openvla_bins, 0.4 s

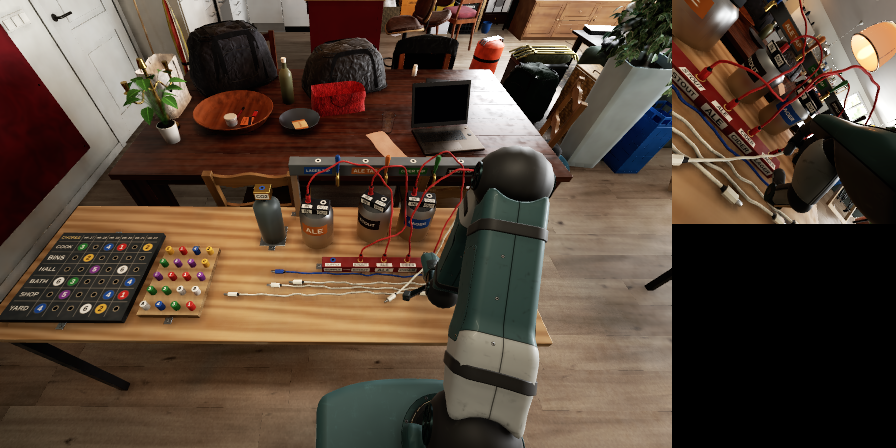R 287 157 937, 22 47 86, 5 -88 47, 14, tips 18 26 106, 18 67 108, 7 43 74. Base. Camera 949, 0 -65 -76

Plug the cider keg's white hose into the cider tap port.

92 148 142 112 117 72 38 128 128 128 128 128 128 128 128 128 128 128 128
